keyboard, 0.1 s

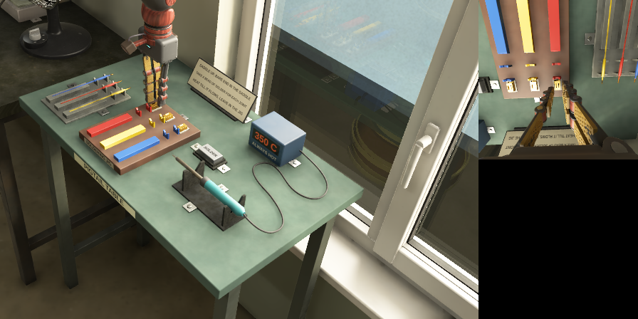R -121 830 1187, 0 100 1, -69 -1 73, 19. Base. Camera 882, 7 65 76, 99 -10 0

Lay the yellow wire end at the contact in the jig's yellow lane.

> a5 r9 w2 i2 j2 x8
